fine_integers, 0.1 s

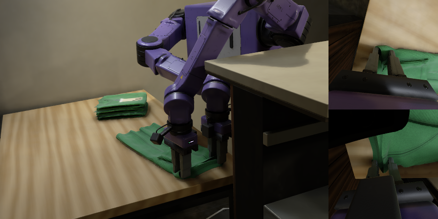R 354 189 21, 0 -5 -100, -11 -99 5, 26. L 482 170 20, 0 -6 -100, -10 -99 6, 26. Base. Camera 1094 897 526, -58 -75 -32, -77 64 -8
35434,18924,2145,30868,-1665,-34,2645,48152,17013,2049,30815,-1620,-19,2571,0,0,0

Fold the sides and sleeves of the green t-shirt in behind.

35379,19342,2231,30882,-1658,-47,3843,48227,17380,2132,30824,-1621,-10,3769,-13,0,-6
